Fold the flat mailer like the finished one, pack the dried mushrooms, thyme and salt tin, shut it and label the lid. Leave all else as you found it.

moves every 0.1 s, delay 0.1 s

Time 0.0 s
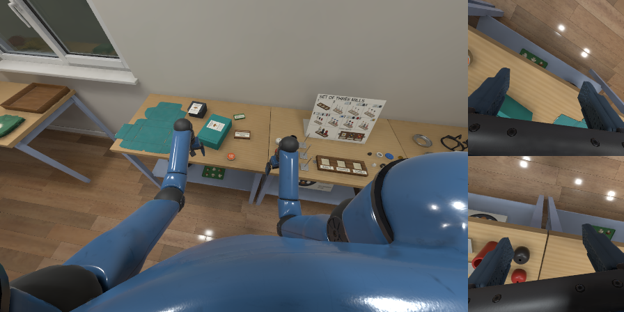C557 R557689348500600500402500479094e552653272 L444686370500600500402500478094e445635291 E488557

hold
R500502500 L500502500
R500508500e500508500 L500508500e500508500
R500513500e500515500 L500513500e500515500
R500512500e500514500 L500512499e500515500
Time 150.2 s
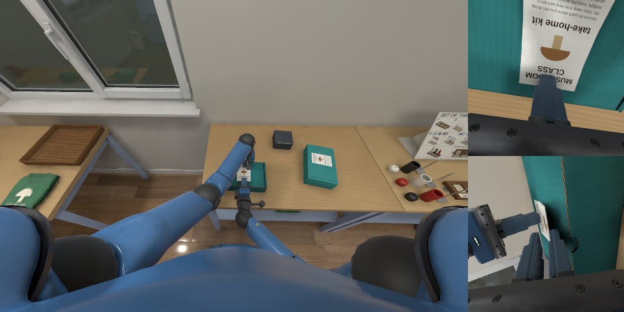C555 R514692345504534594498594466020e567653235 L515697372500600506400500505000e477632299 E500555

R501488467499499500509 L499497495
R518487477493497500500 L499497485
R534486491488495499515 L499498477
R539486497487494499500 L498503481
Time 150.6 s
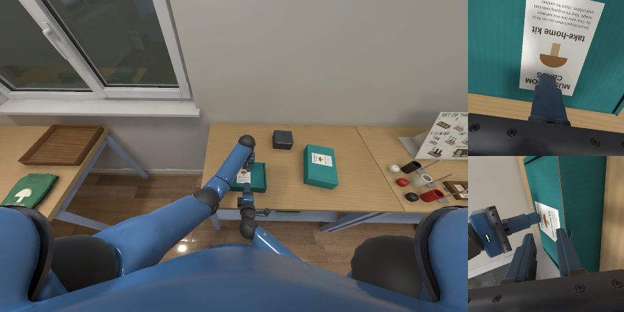C555 R521687334500543590501590457043e576650224 L515697365500600505400500505000e474637292 E500555

R538486498488494499507 L499506492
R536487499488494499500 L499507499
R535488501488495499500 L499508499
R536489501488495499500 L499507498
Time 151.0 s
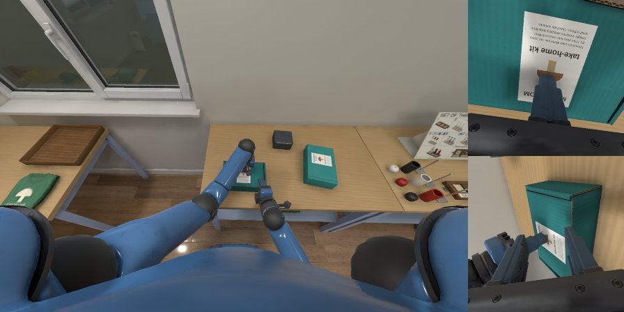C555 R538681335494559580506581441050e567647212 L515698365501600506400500505000e474638292 E500555

R537488501487494500500 L499502497
R533488501489494500500 L499497493
R518492500494496499500 L499497484
R505498499 L498499478
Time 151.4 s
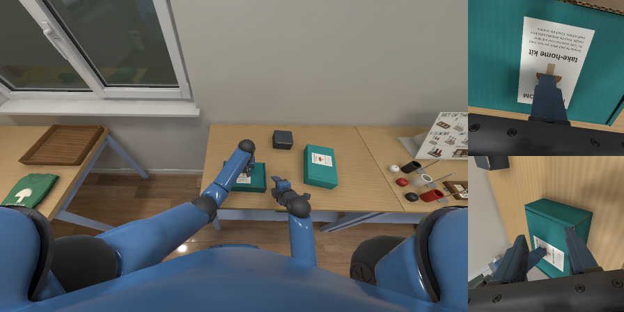C555 R550676334488570570511571431050e553649214 L515697360500600505400500505000e473640288 E500555

L499504484
R500499499500500500500 L500507494
L500508499
L500509498
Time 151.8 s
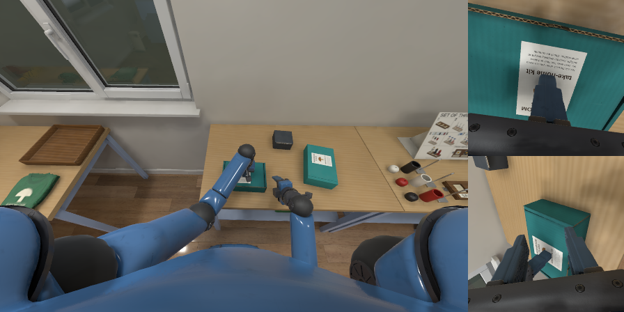C555 R551676335488570570512571430050e553649215 L515698357501600506400500505000e472642286 E500555

L500510498
hold
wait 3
R501501502
R502501502
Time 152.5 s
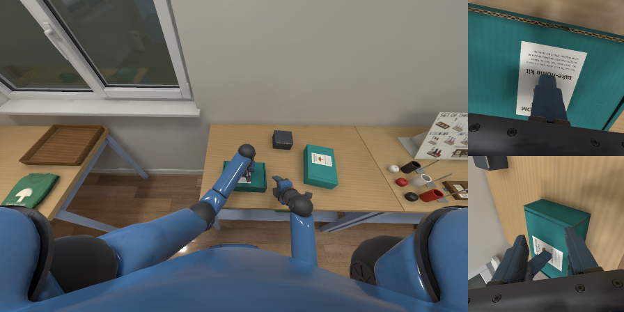C555 R551676335488571570512571430050e554649215 L515698357500600506400500505000e472642286 E500555

hold
hold
L500503497
L500498495
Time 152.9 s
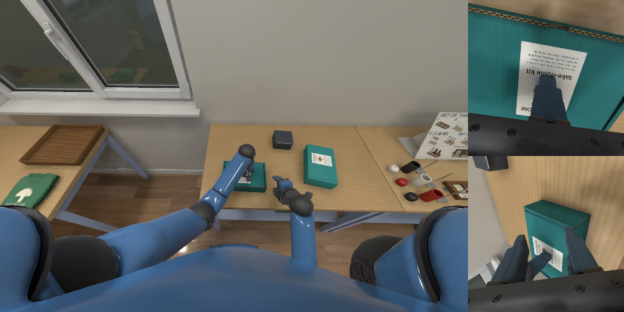C555 R551676335488571570511571430050e553649215 L515698356500600506400500505000e472642285 E500555

L499496487
L499498480
R499499499 L498504484
L499507493
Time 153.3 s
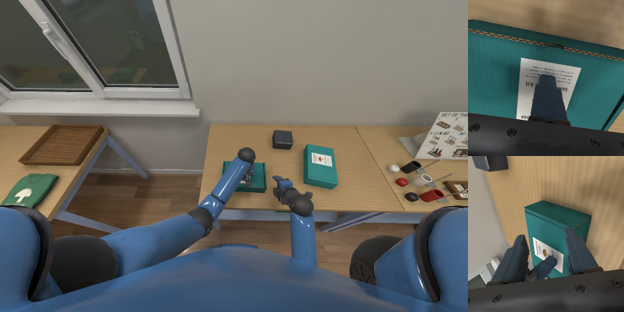C555 R551676335488571570511571430050e553649215 L514698350500600506400500505000e470645280 E500555

L500508498
hold
L500502499
L498493500500501501510
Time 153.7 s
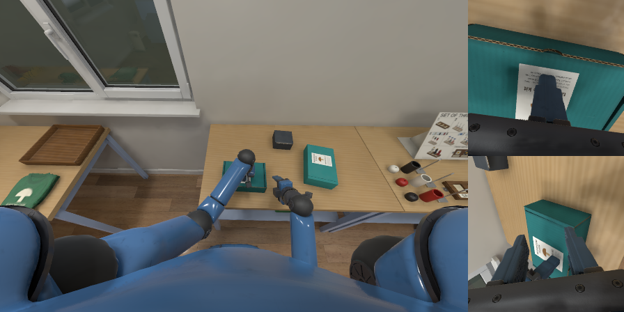C555 R551676335488571570512571430050e553649215 L514698349500600506400500505000e470645280 E500555

L489481500505502500500
L478472498510503498530
L467476494512504498500
L460481494512505498540
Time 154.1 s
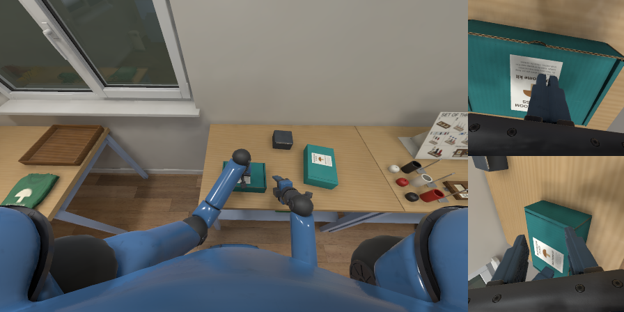C555 R551676334488571570511571430050e553649215 L505688348503598518400501509018e463650271 E500555

L457484495512505499532
L457485496512504499500
L458486495512504499500
L458486495512504499500
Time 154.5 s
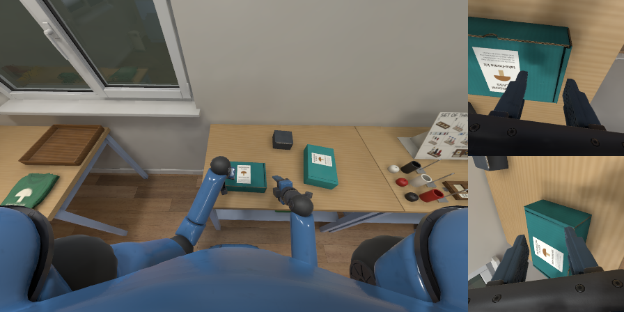C555 R551676334488571570511571430050e553649215 L487682346507593535401501516050e452654256 E500555

L458486495512504498500
L461487494512504498500
L476491496508503500500
hold
